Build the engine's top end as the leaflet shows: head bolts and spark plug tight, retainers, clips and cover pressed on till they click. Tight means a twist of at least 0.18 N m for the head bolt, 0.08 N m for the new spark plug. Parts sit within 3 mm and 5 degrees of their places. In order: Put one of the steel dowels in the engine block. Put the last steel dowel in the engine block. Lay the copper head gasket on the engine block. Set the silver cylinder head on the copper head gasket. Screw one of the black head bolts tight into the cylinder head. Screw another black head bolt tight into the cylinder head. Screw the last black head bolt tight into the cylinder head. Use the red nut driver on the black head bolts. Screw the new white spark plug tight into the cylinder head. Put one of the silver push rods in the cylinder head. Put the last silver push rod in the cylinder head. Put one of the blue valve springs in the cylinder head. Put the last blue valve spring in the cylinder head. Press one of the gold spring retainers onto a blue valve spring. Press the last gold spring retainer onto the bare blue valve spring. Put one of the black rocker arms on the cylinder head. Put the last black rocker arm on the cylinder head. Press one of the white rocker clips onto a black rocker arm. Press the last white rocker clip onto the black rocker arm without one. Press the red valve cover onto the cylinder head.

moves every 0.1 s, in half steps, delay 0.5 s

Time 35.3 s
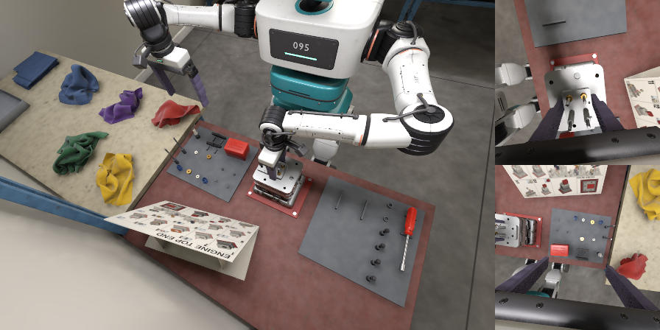C561 R435631384500600500413500549128e410595448 L502680338500600500451500413060e574605318

hold
L500496500
L500478500
L501454502
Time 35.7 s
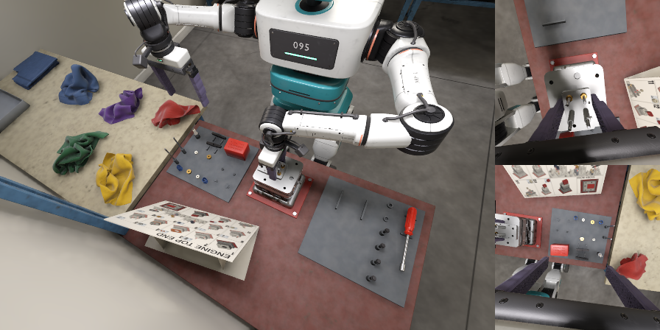C561 R435631384500600500413500549128e410595448 L502680338500600500451500413066e574605318

L501422502
L508404494500498500460
L535430473500490500460e543464500
L564472449500482500460e571486494
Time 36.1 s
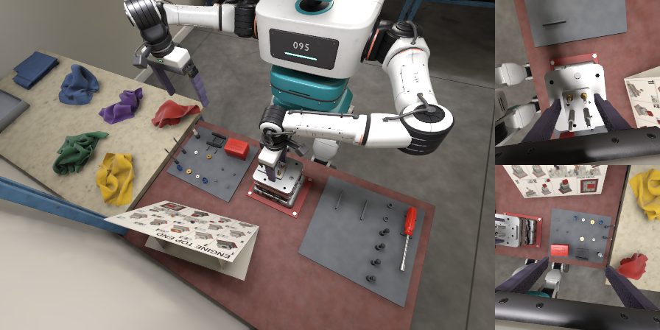C561 R435631384500600500413500549128e410595448 L502679338500600500451500413074e574604318

L584510436500472500500e590508492
L591534431502464499465e596522495
L591542431502462499500e594524501
L591544428499462498500
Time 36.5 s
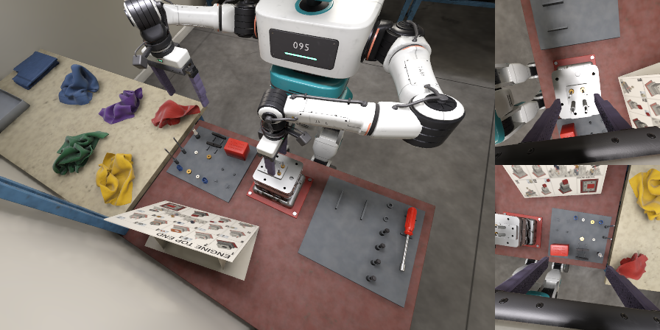C561 R435631384500600500413500549128e410595448 L504662337500600500452500412074e579596318

L591544428499462498500
L592544430499462498500
L591542428499462498500
L591542428500462500500
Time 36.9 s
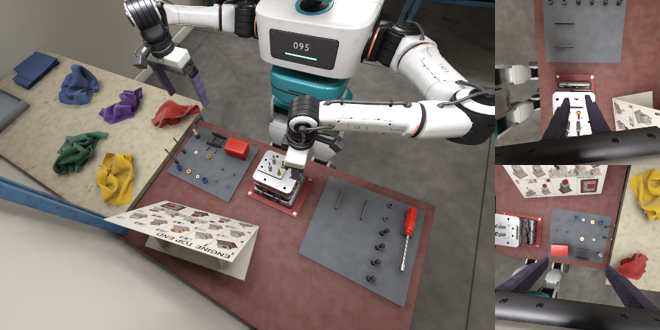C561 R435631384500600500413500549128e410595448 L522665322499600501473500404034e600600317

L591542431500462500500e559518525
L592542430499462498500e548510524
L590542429499462498500
L588540431499464498500
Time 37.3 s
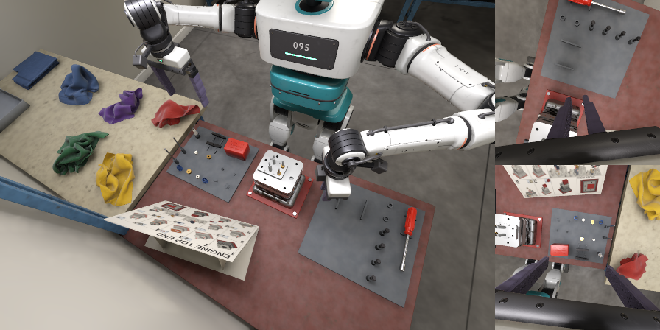C561 R435631384500600500413500549128e410595448 L542675307500600500502500400024e618606321

L581540438499468498500
L568536448500476500500
L546536465500486500500
L527536479497494500500
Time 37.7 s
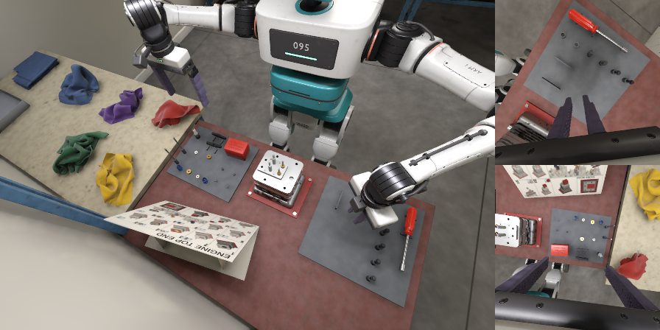C561 R435631384500600500413500549128e410595448 L562684291500600500531500405024e630610326

L512526489
L503516498
hold
hold
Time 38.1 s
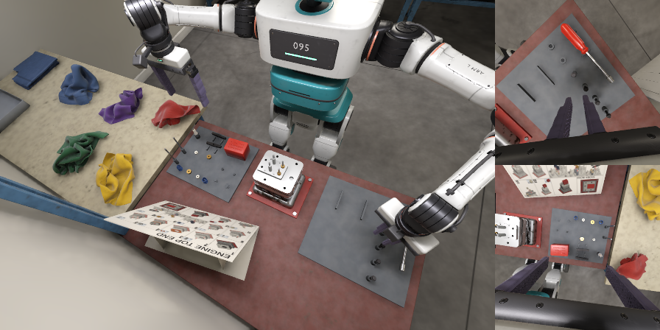C561 R435631384500600500413500549128e410595448 L579693278500600501551501414024e633614328

L499502498
L499520498
L500538500
L500536500e495504496
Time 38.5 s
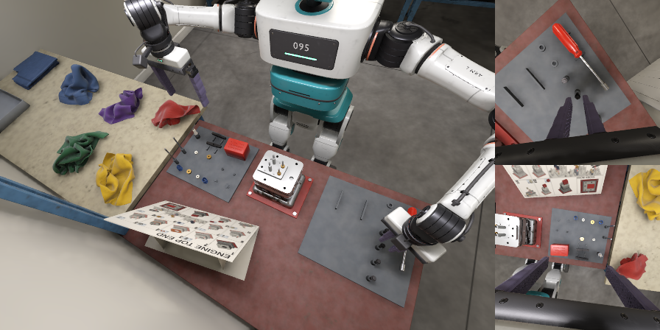C561 R435631384500600500413500549128e410595447 L581698276500600500552500415024e633615328

L500524500500500500476
hold
L500502500
hold
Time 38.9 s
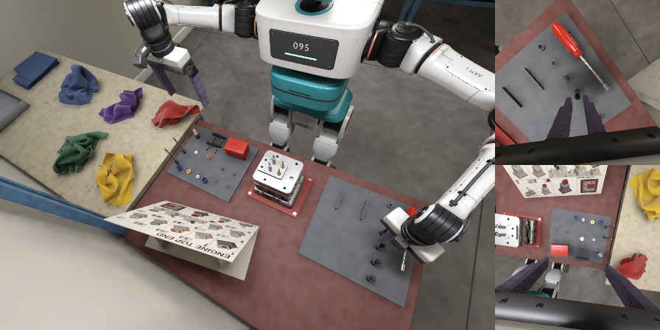C561 R435631384500600500413500549128e410595447 L581701276500600500552500415024e633616328

hold
hold
L500496500
L500472500
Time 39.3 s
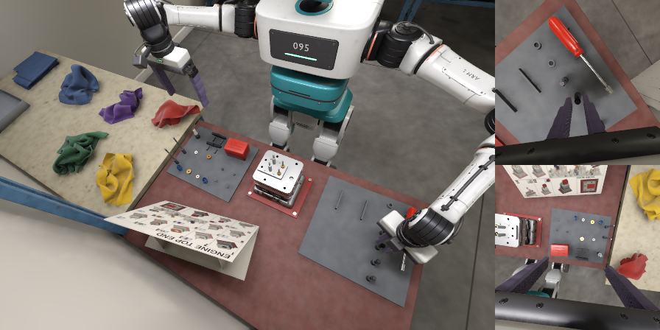C561 R435631384500600500413500549128e410595447 L581705276500600500552500415011e632616327

L495442504
L474424522500494500500
L454422545502486499500
L434432562502476499500
L423444574503470500500e482478489
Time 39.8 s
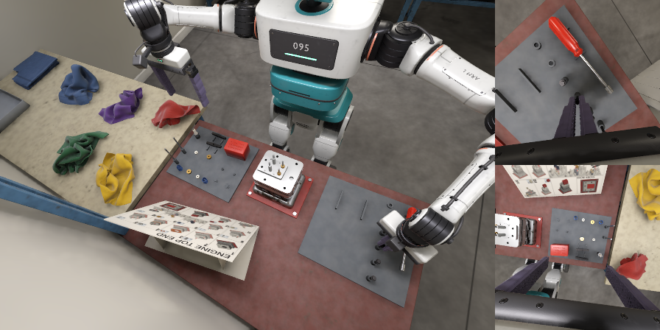C561 R435631384500600500413500549128e410595447 L581705276500600500552500415009e632616327

L419450579503466500500e474474485
L416452579501466502500
L416452579501466502500
L418450580503466500500
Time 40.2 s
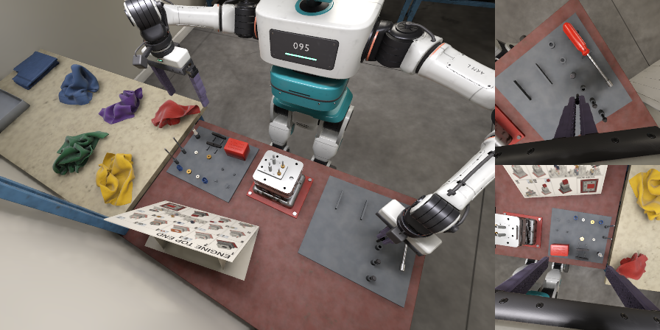C561 R435631384500600500413500549128e410595447 L574688283500600499558499419009e633612328

L416450579503466500500e439468476
L416452579503464500500e430464478
L416450579501464502500e424462482
L418450580501466502500e418460487
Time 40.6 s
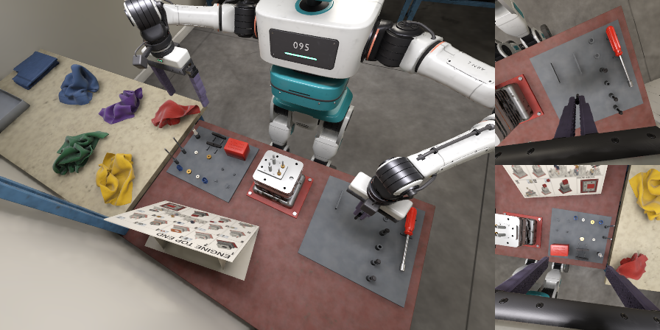C561 R435631384500600500413500549128e410595448 L556677300500600499577499436009e626607324

L418450580501466502500
L416452579501466502500
L416454579501466502500
L416456579501466502500
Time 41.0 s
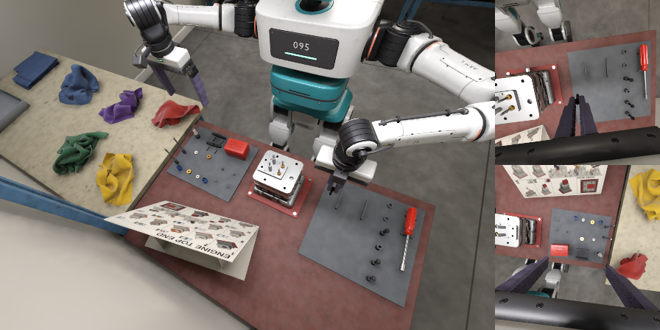C561 R435631384500600500413500549128e410595448 L538666318500600500591500459009e611599319

L418474577501472502500e406462521
L428496570501482502500
L457532543501492502500
L484560512
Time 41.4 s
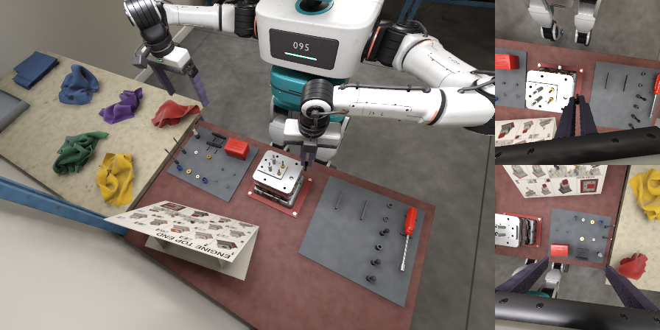C561 R435631384500600500413500549128e410595447 L520655335500600500599500483009e590590319

L500564497
L503552498500500500500
L500538500
L500526500
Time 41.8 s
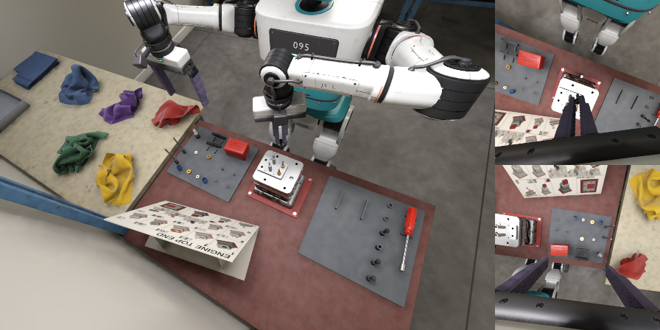C561 R435631384500600500413500549128e410595448 L503652351501600500600499501009e572585323

hold
L502502499
hold
hold
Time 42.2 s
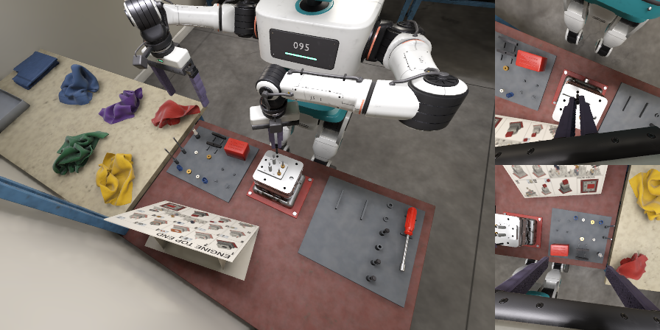C561 R435631384500600500413500549128e410595448 L503664352500600500600500502009e571591321

L499502498
L500504500
L498508501
L498510501
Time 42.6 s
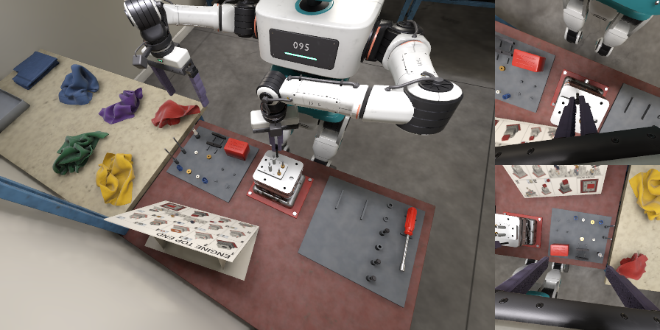C561 R435631384500600500413500549128e410595448 L503667352500600500600500501009e571592321

L500512500
L501512502
L500510500
L500510500
L500512500
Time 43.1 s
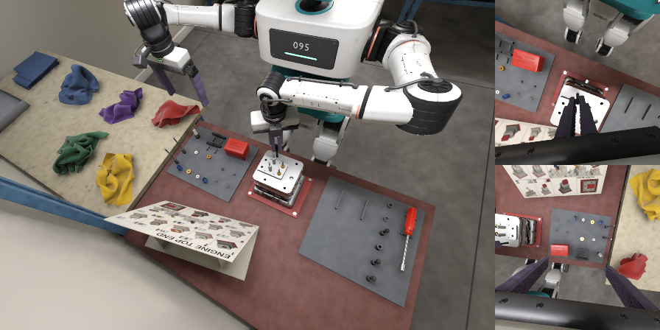C561 R435631384500600500413500549128e410595448 L503668352500600500600500501009e571593321

L500512500
L500510500
L500510500
L500512500e498498501
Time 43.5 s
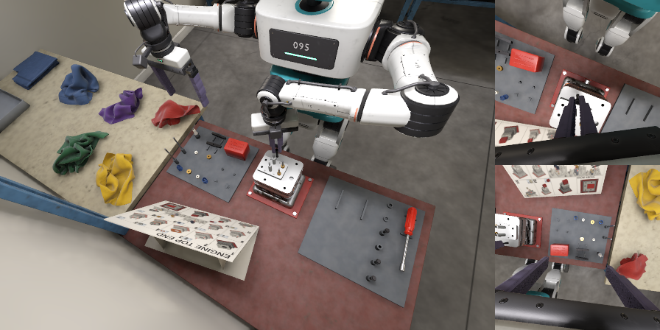C561 R435631384500600500413500549128e410595448 L503670352500600500600500502009e571594321

L500512500
L500510500
L500510500
L500510500
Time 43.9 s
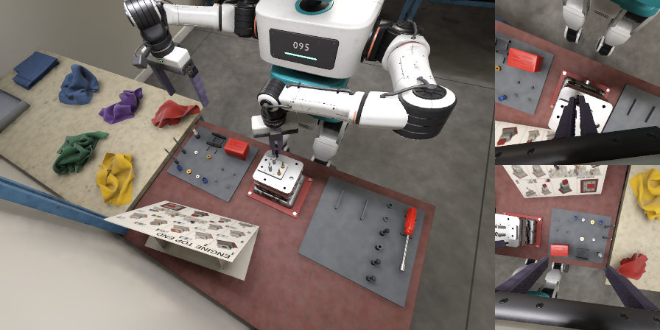C561 R435631384500600500413500549128e410595448 L503673352500600500600500502009e570595320

L500512500
L500512500
L500510500
L500510500
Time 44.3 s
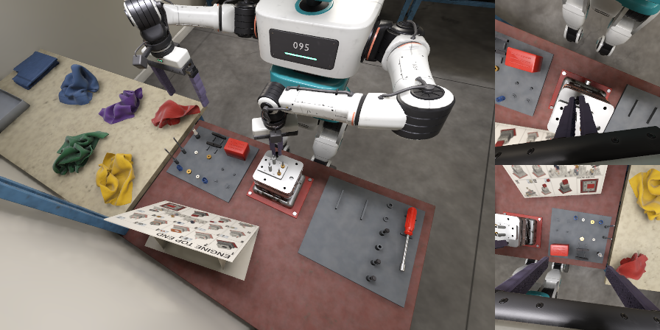C561 R435631384500600500413500549128e410595448 L503675352500600500600500501009e570596320

L500508500
hold
hold
L500504500500550500500
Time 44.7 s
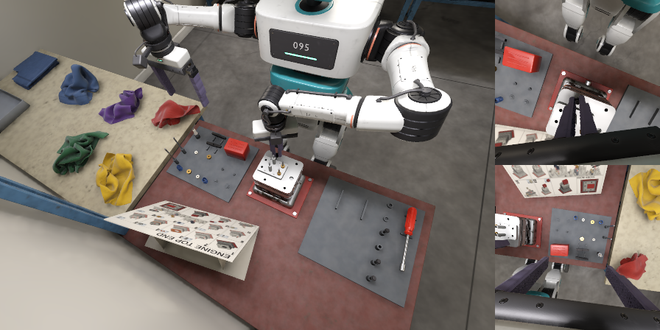C561 R435631384500600500413500549128e410595448 L503678352500600500600500501009e570597320

L500504500500600500500
L500504500500616500500e500512497
L500504500500618500500
L500504500500620500500
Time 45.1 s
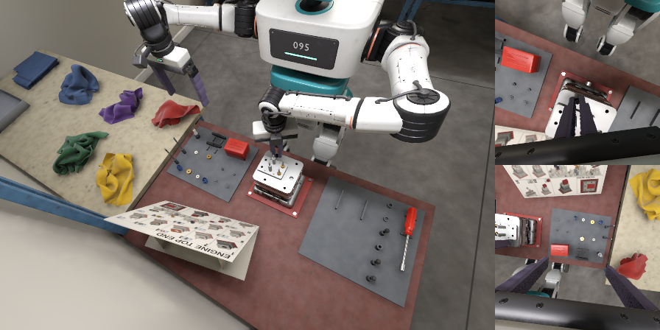C561 R435631384500600500413500549128e410595448 L503679352500600500600500501009e569597320

L500504500500620500500e503508498
L500504500500618500500
L498504501500618500500
L498504501500620500500
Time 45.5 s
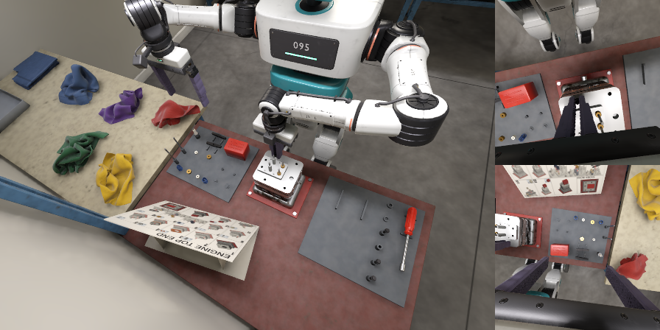C561 R435631384500600500413500549128e410595448 L503679352500600500570500429009e570600319

L498504501500620500500e499510498
L498504501500618500500
L498502501500618500500
L500502503502620499500e502506499
